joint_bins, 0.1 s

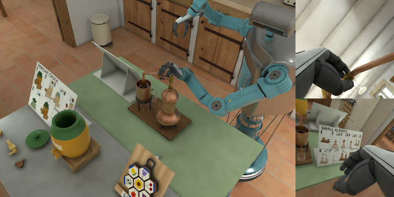R joints 76 53 -32 114 70 -95 49, 523 -252 350, 0 26 -96, 100 1 1, 28, tips 15 25 124, 22 69 125, 4 68 125. L joints 61 7 -64 79 -79 -96 67, 635 155 348, 65 76 -3, -11 6 -99, 13, tips 15 -32 123, 21 -62 125, 4 -60 124. Torso joints 254. Base. Camera 639 1168 1184, 5 -71 -71, -100 -7 0

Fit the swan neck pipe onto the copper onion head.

128 128 128 128 128 128 128 75 128 128 128 128 128 128 128 128 128 128 128 128 127 128 128 129 0 128 128 128 128 128 128 128 128 128 128 128 128 128
